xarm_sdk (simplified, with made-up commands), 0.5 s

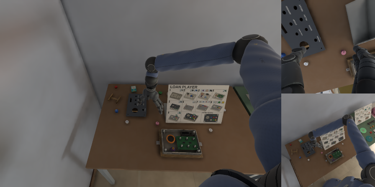R 710 -227 116, -2 0 -100, -64 -77 2, 151, tips 0 -83 179, 15 89 178, -15 93 177. Base. Camera 136 -25 923, 66 -15 -74, -23 -97 0
arm.set_servo_cartesian([710.5, -226.6, 115.9, 179.1, 0.9, -39.5])
arm.set_gripper_position(843)
arm.move_thumb(0.0, -82.7, 178.6)
arm.move_index(15.2, 88.6, 177.7)
arm.move_middle(-15.2, 93.1, 176.5)
base.move(0.0, 0.0, 0.0)

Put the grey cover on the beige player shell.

arm.set_servo_cartesian([817.4, -157.0, 83.2, 179.3, 0.2, -18.6])
arm.set_gripper_position(850)
arm.move_thumb(0.0, -94.6, 175.4)
arm.move_index(15.2, 96.4, 175.8)
arm.move_middle(-15.2, 96.2, 175.8)
